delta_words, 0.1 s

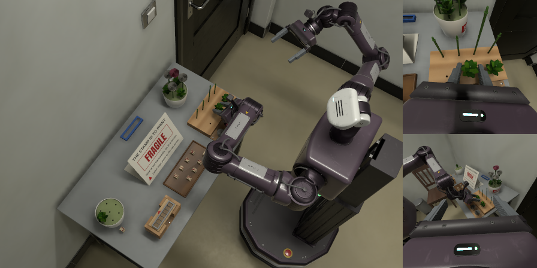R 368 1423 1016, -79 38 -48, -47 13 87, 110. L 136 1704 901, -54 67 51, 69 0 73, 38. Base. Camera 2565, 3 91 41, 100 -3 0

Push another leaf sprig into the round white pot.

R right 0 tipaway 0 L left 2 up 41 near 8 tipaway 0 close 11 B500500500
